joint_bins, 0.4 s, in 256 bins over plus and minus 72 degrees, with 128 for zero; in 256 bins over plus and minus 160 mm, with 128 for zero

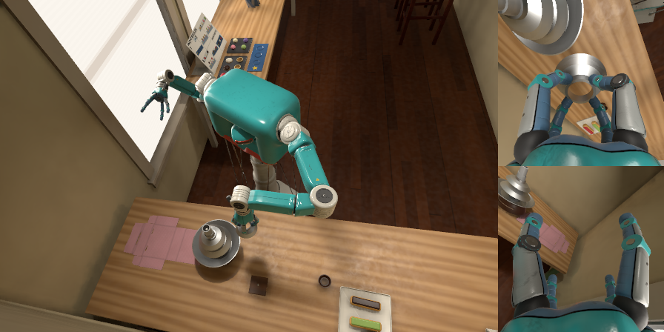R joints -19 33 66 140 -71 75 -112, 271 -423 447, 85 50 -17, 51 -86 -2, 126, tips 0 -73 123, 72 0 123, 0 72 123, -72 0 123. L joints 62 72 -53 119 -93 91 -82, 414 297 304, 9 -1 -100, -78 -63 -7, 37, tips 0 24 122, 25 0 122, 0 -27 122, -26 0 122. Torso joints 587. Base. Camera 662 759 1456, -34 -46 -82, -65 74 -15

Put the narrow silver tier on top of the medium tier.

128 128 128 128 128 128 128 255 128 128 128 128 128 128 128 128 128 128 128 128 148 100 123 96 130 141 107 46 128 128 128 128 128 128 128 128 128 128 128 128 128 128 128 128
